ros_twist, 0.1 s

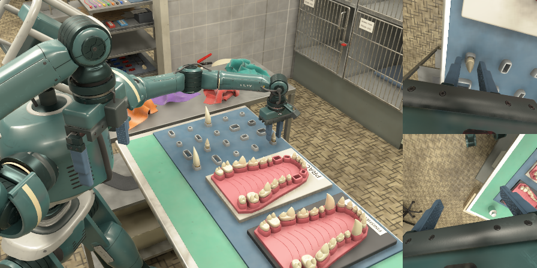R 299 -186 477, 0 0 -100, 0 100 0, 110. L 455 604 42, 0 0 -100, -69 -73 -1, 31. Base. Camera 654 -656 910, -29 77 -57, 94 35 -1

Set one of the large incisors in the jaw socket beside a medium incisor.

right_twist: {linear: {x: 0.000, y: 0.000, z: 0.000}, angular: {x: 0.00, y: 0.00, z: 0.00}}
right_gripper: {position: 0.110}
left_twist: {linear: {x: 0.001, y: -0.001, z: -0.007}, angular: {x: 0.00, y: 0.00, z: 0.00}}
left_gripper: {position: 0.000}
cmd_vel: {linear: {x: 0.000, y: 0.000}, angular: {z: 0.00}}
